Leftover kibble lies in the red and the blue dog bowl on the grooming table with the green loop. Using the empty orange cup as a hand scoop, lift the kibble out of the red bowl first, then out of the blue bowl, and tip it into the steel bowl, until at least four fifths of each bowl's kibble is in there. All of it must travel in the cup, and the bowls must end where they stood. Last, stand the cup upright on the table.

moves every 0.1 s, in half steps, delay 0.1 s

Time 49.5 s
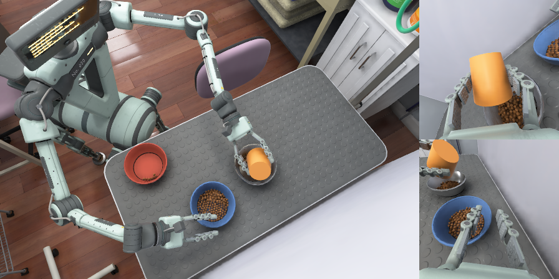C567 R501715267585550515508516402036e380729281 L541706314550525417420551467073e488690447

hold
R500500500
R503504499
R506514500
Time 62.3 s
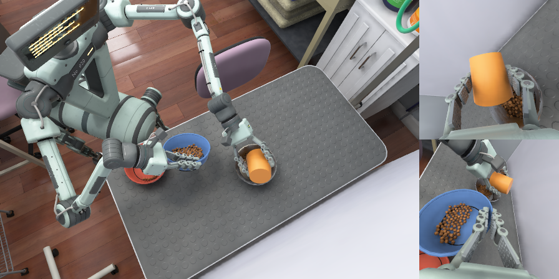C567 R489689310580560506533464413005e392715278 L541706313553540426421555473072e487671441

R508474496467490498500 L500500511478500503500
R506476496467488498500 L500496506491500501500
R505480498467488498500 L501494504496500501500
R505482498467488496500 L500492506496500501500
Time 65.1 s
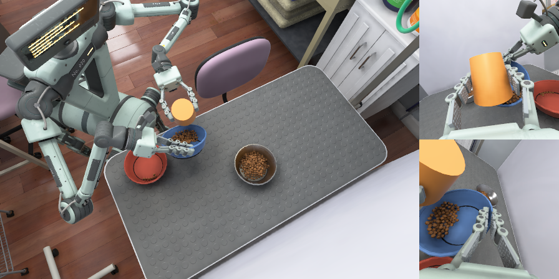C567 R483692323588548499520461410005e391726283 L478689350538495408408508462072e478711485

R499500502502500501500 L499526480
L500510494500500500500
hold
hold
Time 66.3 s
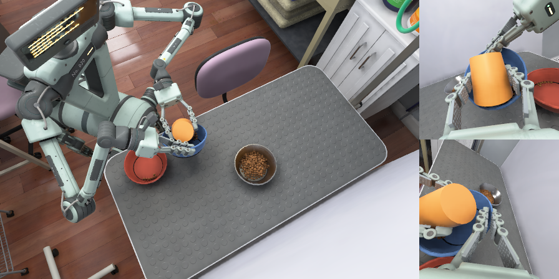C567 R484693322587549501520465408005e390727283 L478699342538515409408512463072e483703477

R500504494509500503500 L500504494538500507500
R501506492512500502500 L500506494537500505500
R502508490516500502500 L500506494537500505500
R502508490518500502500 L500506494536500507500
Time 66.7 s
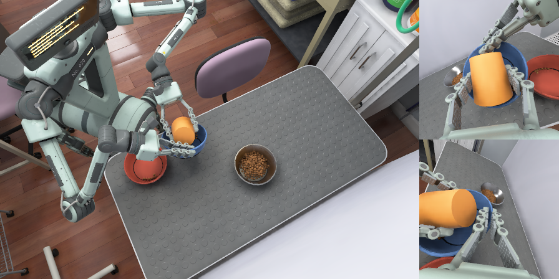C567 R484694321586551505521474406005e388729284 L479700340537545419407518468072e488681467

R500508487518500504500 L500506494536500507500e499434455
R500510489518500504500 L500506494538498507500
R500510487520502503500 L501506492538498507500
R502514488522500504500 L503508492537500505500
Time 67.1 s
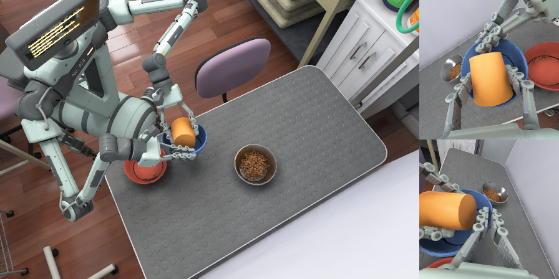C567 R484697320585551511521486403005e386731285 L479701338534565432406521473072e488670459

R502514490524500505500 L503508492537500505500
R500514489524500505500 L500508494536500507500
R499514491524500505500 L500508494536500507500
R501516492524500505500 L500508494537500505500
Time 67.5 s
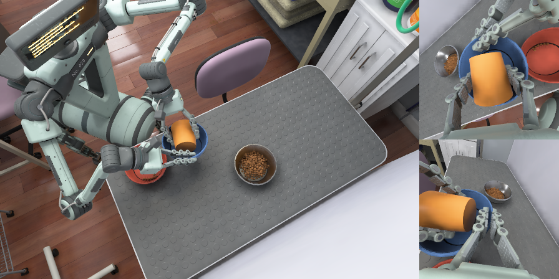C567 R484700318584551519521502402005e383735287 L479702336530583454405524480072e486662445

R501516492525500503500 L500506494537498505500
R501516492525500503500 L500504494537498505500
R501516492522500504500 L501504496537500505500
R502516494522500504500 L501502498534500506500
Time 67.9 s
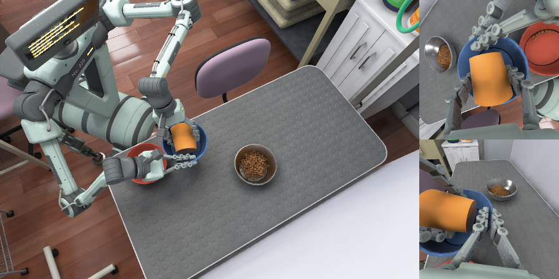C567 R484705316582549530521522405005e380740290 L479703335526595483404524487072e479656426

R502514494520502503500 L501498498536500507500
R500514494516502504500 L501494498537500505500e459484427
R500512494512502502500 L499490496537500505500e446472427
R501508496508502501500 L502484494537500505500e435470423
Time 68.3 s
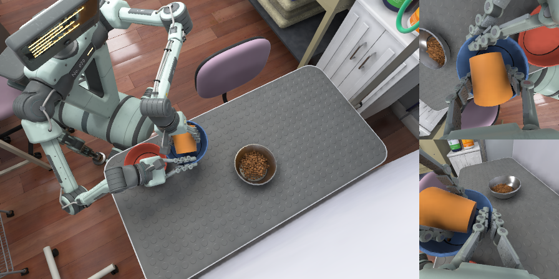C567 R484707316581546536521535409005e379743292 L480702334521597510403522494072e470652410

R501504496 L504474489535500504500e424480417
R501498498497500501500 L503462486527500501500e426492422
R499490502487498500500 L500434500
R498482506478498496500 L505414517498504495500
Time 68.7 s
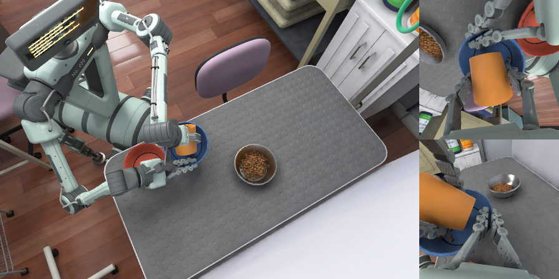C567 R485708315581546536520536409005e379743292 L480697332517593532402519498072e458650396

R497476508474500495500 L535430509487512489500e500456530
R498476506474500497500 L566462488484520486500e504472525
R500486500484500498500 L582486473483524481500e512490519
L588498468480524478500e520498522
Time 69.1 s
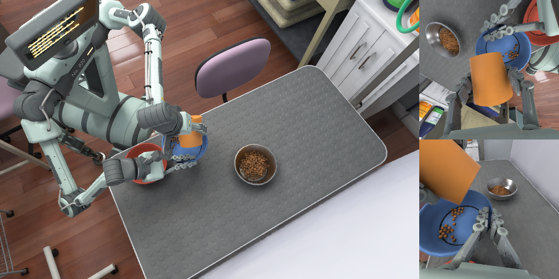C567 R484703316582550526521516403005e381738288 L490682332528593522404527507072e457642401

L590512465479524477500e527506525
L590522458479524477500e533520521
R500500500500500500500 L587536453480524478500e534532511
L583548447480522480500e531538507
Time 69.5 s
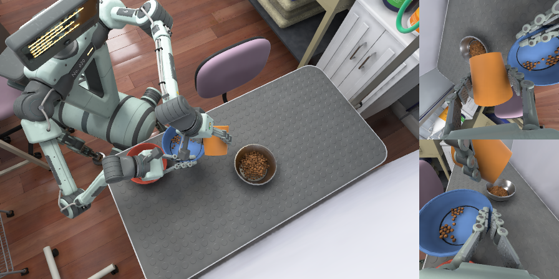C567 R484703316582550526521515403005e381738288 L507684325544590504411542518073e461644404

L579554446479520482500e527540501
L579554448479518482500e525544503
L577552454474516484500e531544515
R500498500 L569548462468512488500e535540526
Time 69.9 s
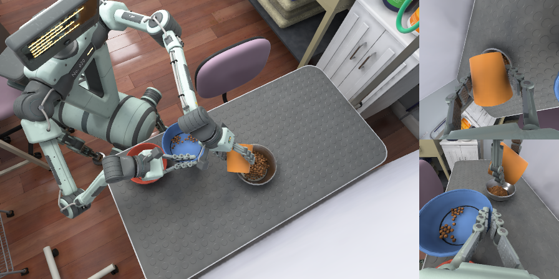C567 R484703316582550526521515403005e381738288 L527696312556581482423559523073e468655405

L551538476463508495500
L534526489461504501500
L524518498461500503500
L517514500464500504500
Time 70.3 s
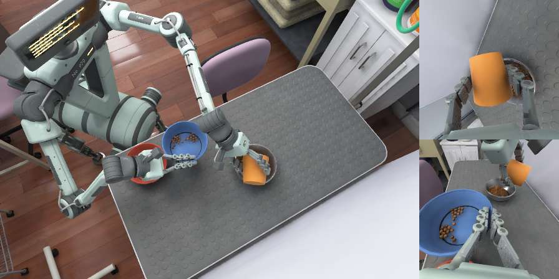C567 R484703316583550526521515403005e381738288 L537703308557572461426566512073e475660413

L508508501477500504500
hold
L500500500
hold
